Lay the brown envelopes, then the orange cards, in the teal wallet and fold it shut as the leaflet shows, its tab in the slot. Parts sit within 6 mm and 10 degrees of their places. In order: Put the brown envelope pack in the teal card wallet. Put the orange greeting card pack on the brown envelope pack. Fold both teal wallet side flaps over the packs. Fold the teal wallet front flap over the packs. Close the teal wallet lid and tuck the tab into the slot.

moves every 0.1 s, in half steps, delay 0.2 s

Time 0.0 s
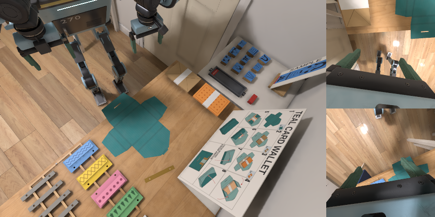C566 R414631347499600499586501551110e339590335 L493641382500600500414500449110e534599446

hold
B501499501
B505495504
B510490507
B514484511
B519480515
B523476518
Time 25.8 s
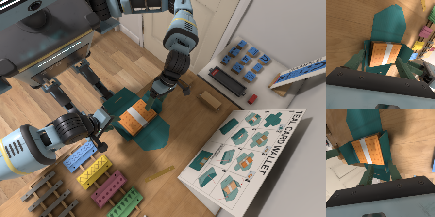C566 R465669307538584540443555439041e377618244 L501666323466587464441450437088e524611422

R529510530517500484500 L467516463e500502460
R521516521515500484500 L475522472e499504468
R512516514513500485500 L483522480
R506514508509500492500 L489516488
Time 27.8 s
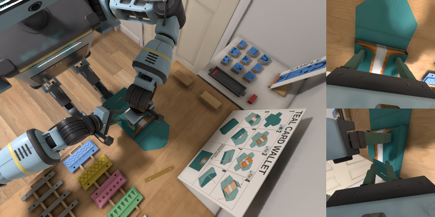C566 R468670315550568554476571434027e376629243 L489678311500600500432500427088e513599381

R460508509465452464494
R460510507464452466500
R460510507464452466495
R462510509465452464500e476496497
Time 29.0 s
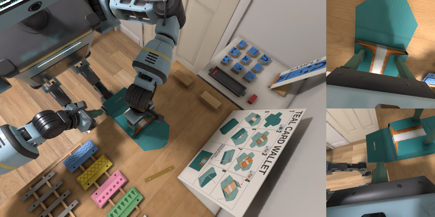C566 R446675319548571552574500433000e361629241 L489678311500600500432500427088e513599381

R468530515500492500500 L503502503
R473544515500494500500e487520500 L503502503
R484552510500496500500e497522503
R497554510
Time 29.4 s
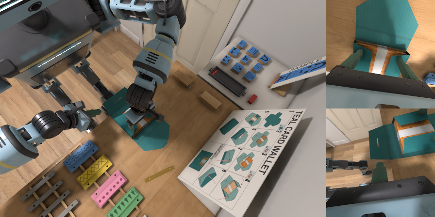C566 R442679321546571554576500435000e359631241 L489678311500600500432500427099e513599381

R509552513500498500500
R525532527 L502512501
R535510536 L502520501
R527494527 L502518501
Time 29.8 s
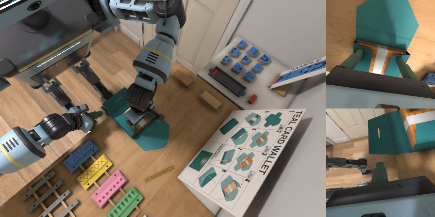C566 R442689323545571555577500436000e361637242 L489678311500600500432500427099e513599381

R511486512
R504466501e507474496
R505448497
R514438488
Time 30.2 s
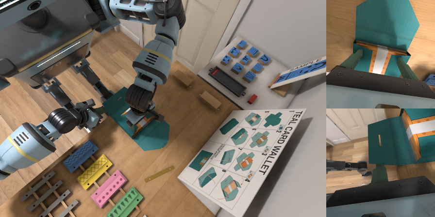C566 R447688329545571554577500436000e369640244 L489679311500600500432500427098e513600381

R526438477502502501500
R539448468502510501500
R546462464500520500500
R552480466500530500500e515486500
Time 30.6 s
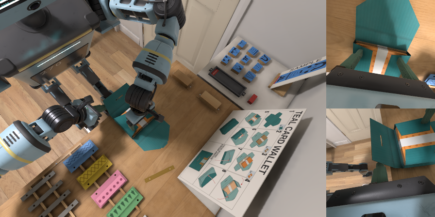C566 R450676325546571554576500435000e369631242 L489679311500600500432500427098e513600381

R556494467501538498500e522494504
R549508469500542500500e518514503
R540514472500542500500e520528508
R530520476500540500500e519530508
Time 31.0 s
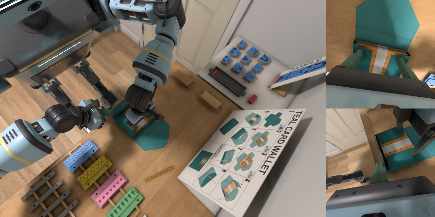C566 R461672318557571542559500419000e372628243 L489679311500600500432500427098e513600381

R528518475498536499500
R527512475498528499500
R519510479500518500500
R513516485500510500500
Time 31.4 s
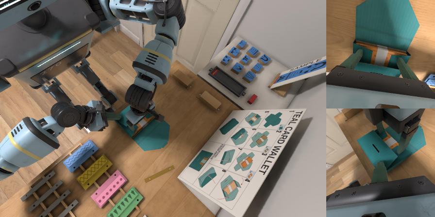C566 R467675314566571524535500406000e376634244 L489679311501600500432500427098e513600381

R504520495
R498522499
hold
hold
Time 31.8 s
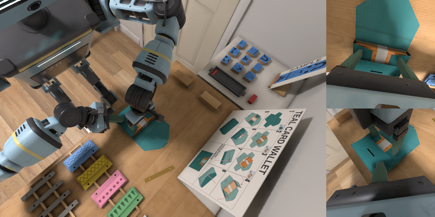C566 R469676311569569520528500404000e377636245 L489679311501600500432500427098e513600381

hold
L501516502501500502503
L503516505501500502505
L506516506
L508516509500500500504
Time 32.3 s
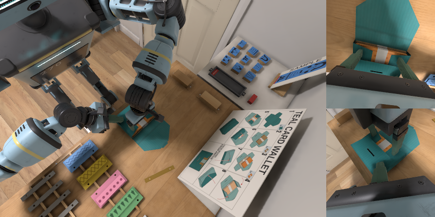C566 R469676311570569520528499404000e377637245 L489679311500600500432500427100e513600381

L509516511
hold
hold
L503518503501500502500
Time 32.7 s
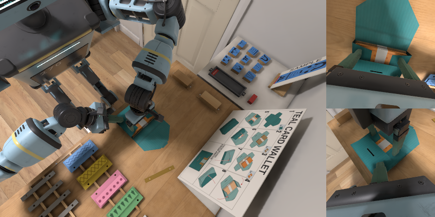C566 R469676311570569520528499404000e377637245 L489679311501600499432500427104e514600381

hold
hold
hold
L502500499501502502500
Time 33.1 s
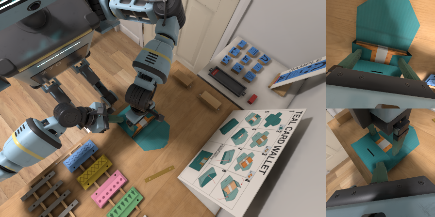C566 R469676311570569520528499404000e377637245 L490679312501600500432500427105e514600381

L504482493501508502500
L517472480499524502500e495490496
L530472469498542501496
L533484466498554501500
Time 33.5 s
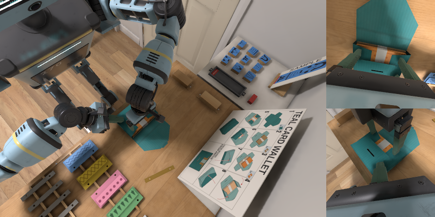C566 R469676311570569520528499404000e377637245 L490676311500600501428501430106e513600381

L532496472500558500496
L528502475500558500500
L526506477499558502495e496516484
L523508478499560502500
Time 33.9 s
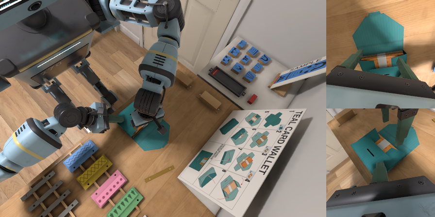C566 R469676311570569520528499404000e377637245 L497673304500600500407500464098e513601379

L523510480500560500495
L523512480500560500500
L523510478499558502496
L523510480499558502500e493514481
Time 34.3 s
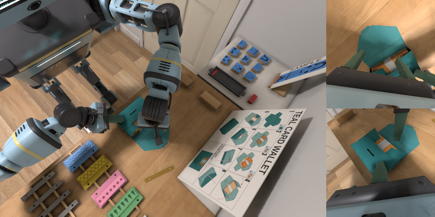C566 R469676311570569520528499404000e377637245 L502674300498600501400498508088e512606375

L523512480500558500495
L523512480500556500500
L521516479499552502500
L522526482500536500500
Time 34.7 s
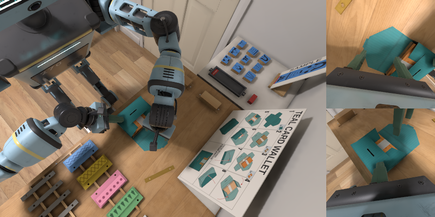C566 R469676311570569520528499404000e377637245 L506676296498600501410497544079e511610371

L520534483500520500500
L512534489500510500500
L506528495
L502520499
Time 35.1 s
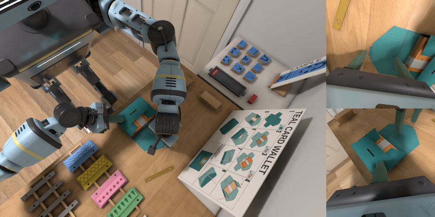C566 R469676311570569520528499404000e377637245 L510681292497600502426496567079e508616367

L501514498
L501510498
hold
hold
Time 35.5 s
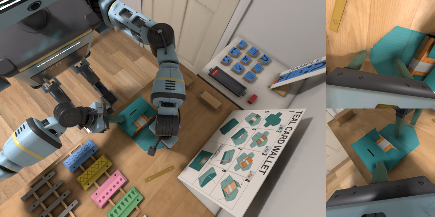C566 R469676311570569520528499404000e377637245 L511685291498600502427497569078e508618366

L497506503
L494504506
L491504508e503490505
L491504508e501490502
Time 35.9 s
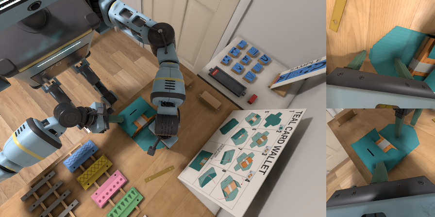C566 R469676311570569520528499404000e377637245 L511685291498600501427498569080e508618367

L491502508e503500503
L491502508e505502506
Le502500501
L497500503
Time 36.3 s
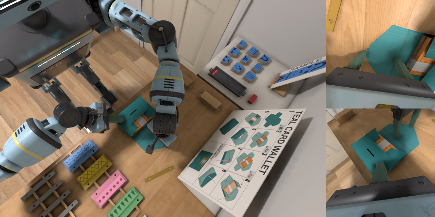C566 R469676311570569520528499404000e377637245 L509685293498600502427498569080e509616368

hold
L496498501
L496496501
L496496501
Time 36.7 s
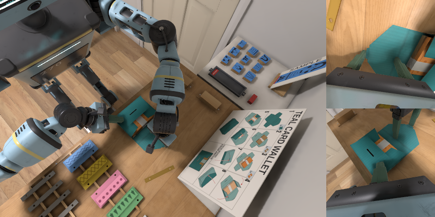C566 R469676311570569520528499404000e377637245 L509685293498600502427498568080e509616368

hold
hold
L501500498
L506500495501498502500
L506504495
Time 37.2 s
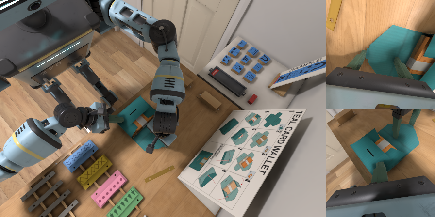C566 R469676311570569520528499404000e377637245 L509684293498600502427497568080e509616368

L502508499
L497506503
L494502506
L496500505
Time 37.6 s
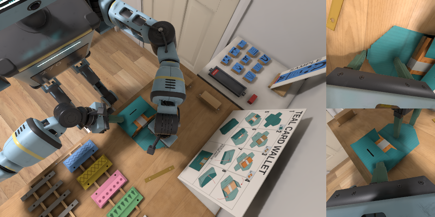C566 R469676311570569520528499404000e377637245 L510685292497600502427496568079e509617367

L497498503
L498496501
L498494501
L495488503
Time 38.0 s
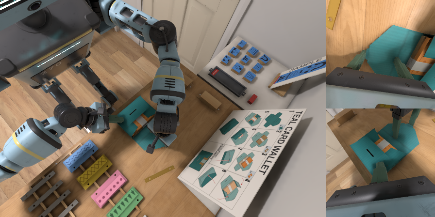C566 R469676311570569520528499404000e377637245 L509684293497600502426497568080e509616368

L495480503
L493472504
L492466506
L487458509e503472511
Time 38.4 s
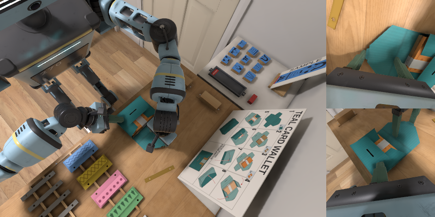C566 R469676311570569520528499404000e377637245 L509682294498600502426497568080e510615369

L483454514e506466514
L478450518e504462520
L472450523e507466525
L467452526
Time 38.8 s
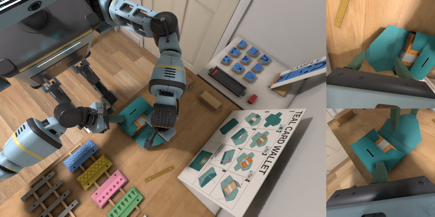C566 R469676311570569520528499404000e377637245 L507673296498600502426497568080e510609371

L466456529
L465464533
L462470535
L462476535
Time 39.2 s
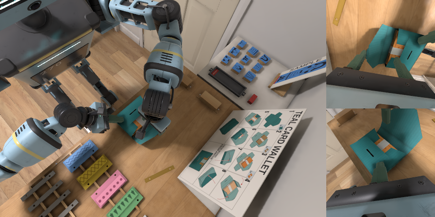C566 R469676311570569520528499404000e377637245 L500662301498600502426497568079e512602377

L465484531e504480522
L480492519
hold
hold
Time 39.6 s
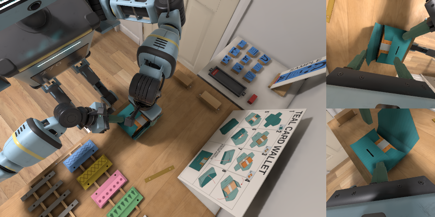C566 R469676311570569520528499404000e377637245 L493657308498600502426497568079e514598382

hold
hold
hold
L501502498
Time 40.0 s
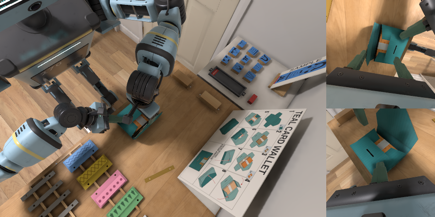C566 R469676311570569520528499404000e377637245 L491657310497600502426497568079e514597383

hold
L501502498
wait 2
L503500497500500500471
L506500495500500500460
L505500497500498500460
L502500499500498500460
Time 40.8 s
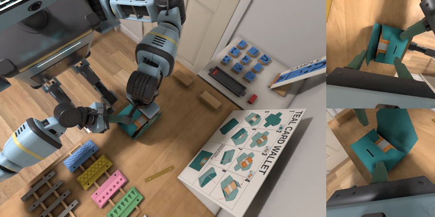C566 R469676311570569520528499404000e377637245 L492657309497600502426496568079e514598383

L502500501500500500460
L502500499500500500464
hold
hold
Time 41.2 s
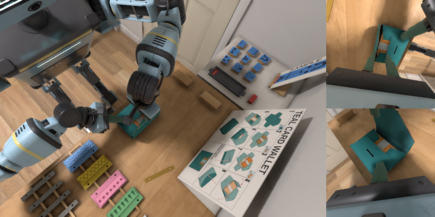C566 R469676311570569520528499404000e377637245 L492657309498600502426497567022e514598383

L500502500
hold
hold
hold
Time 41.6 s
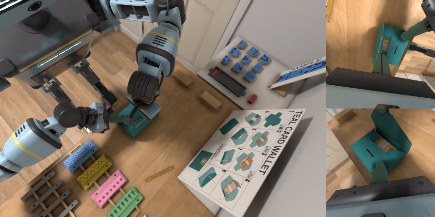C566 R469676311570569520528499404000e377637245 L492656309498600502426497567001e514598383

L511502491500500500500
L523502480499500498500
L534506471497500497500
L540510464497500497500
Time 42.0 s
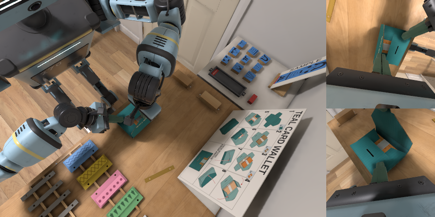C566 R469676311570569520528499404000e377637245 L493656308498600502426497567000e513598382

L545518461497500495500e491510476
L546526460495500494500e491512476
L545534461495498494500
L542540465495498494500
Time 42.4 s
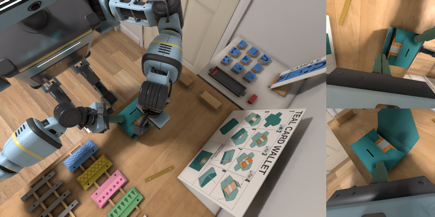C566 R469676311570569520528499404000e377637245 L501658301500600500426500568000e512600378

L536548469495500494500
L533552473495500494500
L528556477495500494500
L522558482497500495500
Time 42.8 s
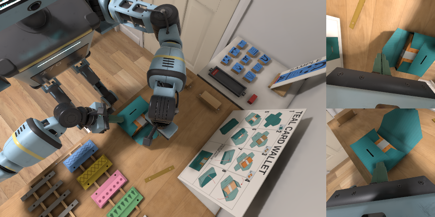C566 R469676311570569520528499404000e377637245 L510666293505600495426507567000e510605373

L516558488497500495500e497524489
L511554493497500495500e498520491
L507546496e499520496
L502538499499500498500e501518496
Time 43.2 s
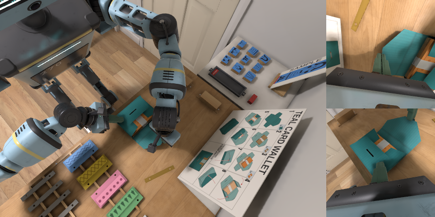C566 R469676311570569520528500404000e377637245 L515677289509599492427512567000e510611370

L500526500e501510502
L499516502500500500512
L496510505
L494504506
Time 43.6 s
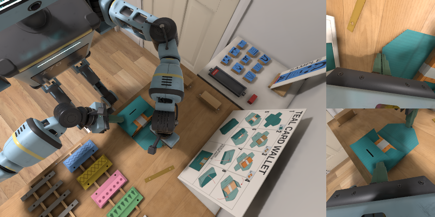C566 R469676311570569520528500404000e377637245 L515684288510599490427514567001e510614369

L492502506
L492502506
L491502508
L489502509
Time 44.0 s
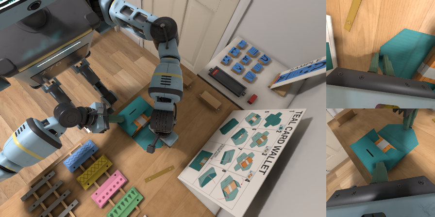C566 R469676311570569520528500404000e377637245 L514684289510599490427514567013e510615370

L491502508
L495504503501500502500
L499508502511500512500
L500510500519500520500
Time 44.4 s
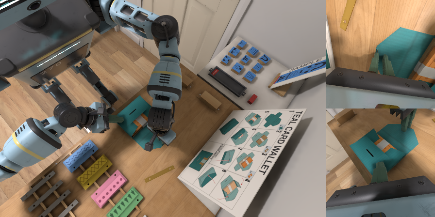C566 R469676311570569520528499404000e377637245 L512684291510599490427514567013e511614371

L500510500514500515500
L502508499506500506500
L503502497505500506500
L506496495506500508540
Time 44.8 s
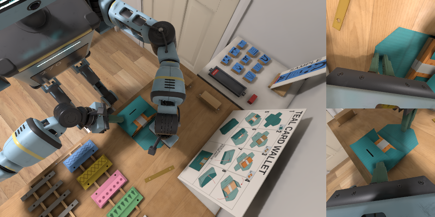C566 R469676311570569520528499404000e377637245 L512685291500600500426500567012e509617367

L506496495505500506540
L502500499501500502540
L500502500500500500532
hold
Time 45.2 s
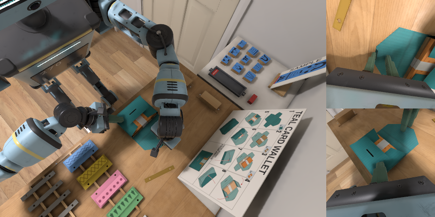C566 R469676311570569520528499404000e377637245 L512684291496600503426495567028e507618365

hold
hold
hold
hold
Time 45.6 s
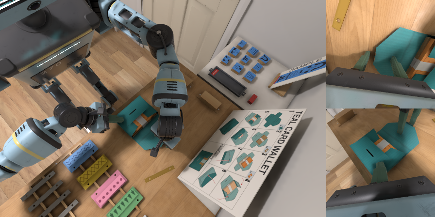C566 R469676311570569520528499404000e377637245 L512684291496600503426495567060e507618365

hold
hold
L493498508
L487494517500498500500
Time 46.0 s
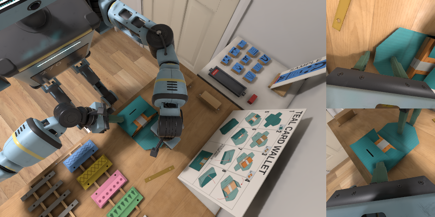C566 R469676311570569520528499404000e377637245 L512684291496600503426495567060e507618365

L485486516e512480516
L486476512e507474511
L486462512
L483450514
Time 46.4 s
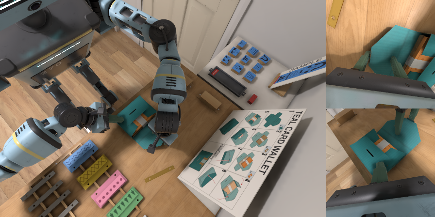C566 R469676311570569520528499404000e377637245 L509682294497600503426495567060e509616368

L478446516
L475446522
L466454529
L457466537501500502500e511468533
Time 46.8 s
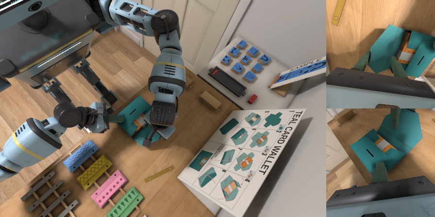C566 R469676311570569520528500404000e377637245 L505671297497600503426496567060e511609372

L446482546503500505500e511472533
L440494553506500506500
L442506553
L448508547
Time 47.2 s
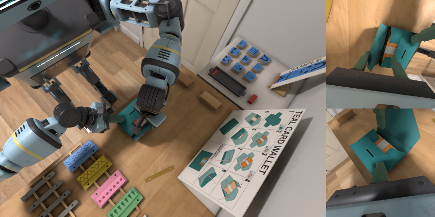C566 R469676311570569520528499404000e377637245 L495664307495600504426494567060e513602379

L455514539
L464520529
L475526522e503502505
L481526515
